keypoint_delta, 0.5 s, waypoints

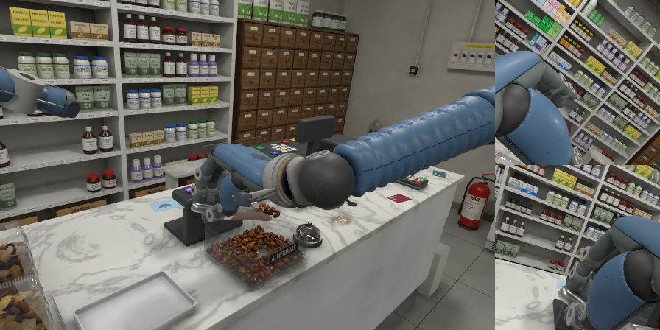R -65 331 641, -43 83 35, -35 -51 79, 14, tips 26 54 198, 41 95 200, 11 93 199, -19 69 90. L -260 43 347, 35 25 90, 89 20 -40, 154, tips 26 17 196, 37 -167 199, 7 -168 200, -22 -169 194. Camera 523, 2 34 94, 100 -7 0

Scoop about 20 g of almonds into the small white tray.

R457541471573491564576505537t503526492i498484495m499489495r500500500 L498500500501500501501500501t500500500
